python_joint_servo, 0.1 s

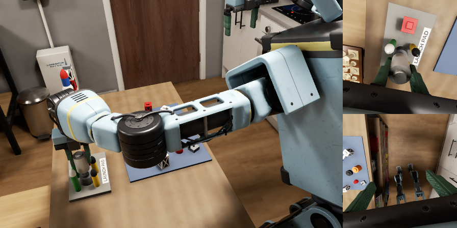R joints 121 8 -67 87 100 -114 83, 432 2 344, 0 0 -100, 0 -100 0, 110. L joints -19 91 33 77 91 -84 -28, 368 683 107, -1 2 -100, -28 -96 -1, 39. Torso joints 459. Base. Camera -395 772 768, 71 -39 -58, -52 -85 -6
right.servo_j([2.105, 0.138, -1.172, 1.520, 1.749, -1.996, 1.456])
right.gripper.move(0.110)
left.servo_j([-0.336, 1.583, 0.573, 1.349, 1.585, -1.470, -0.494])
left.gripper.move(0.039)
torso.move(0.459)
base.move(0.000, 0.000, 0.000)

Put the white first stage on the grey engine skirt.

left.servo_j([-0.351, 1.585, 0.556, 1.355, 1.593, -1.439, -0.488])
left.gripper.move(0.000)
